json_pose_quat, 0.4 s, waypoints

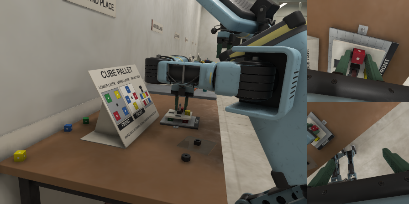R 393 -286 331, 0 0 -100, 0 -100 0, 110. L 486 -53 58, 2 1 -100, -90 -43 -2, 34. Base. Camera -92 866 352, 62 -75 -24, -76 -65 5
{"right": {"position": [0.393, -0.286, 0.331], "rotation": [0.002, -1.000, 0.000, 0.000], "gripper": 0.110}, "left": {"position": [0.486, -0.053, 0.058], "rotation": [0.011, -0.845, 0.534, -0.006], "gripper": 0.034}, "base": [0.000, 0.000, 0.000]}

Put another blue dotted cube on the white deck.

{"left": {"position": [0.485, -0.052, 0.083], "rotation": [0.007, -0.848, 0.530, -0.007], "gripper": 0.074}}
